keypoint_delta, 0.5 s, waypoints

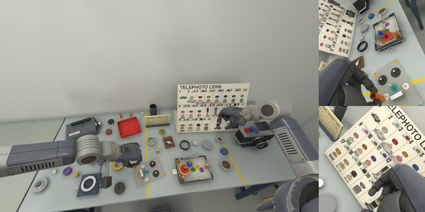R 322 522 389, -1 100 0, -44 0 90, 14, tips 15 26 124, 15 67 125, 7 43 74, -10 40 66, -22 39 60. L -108 579 216, 0 100 0, -91 0 -41, 3, tips 15 -33 124, 17 -57 125, 7 -45 63, -10 -42 56, -22 -41 51. Base. Camera 700, 0 71 71, 100 0 0

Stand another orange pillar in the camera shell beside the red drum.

R524486519495500504509500499t500501500i500499500m500500500r500500500l500500500 L641510535504501501495501499t502489497i501510497m500500500r499499500l500500500 B500500500
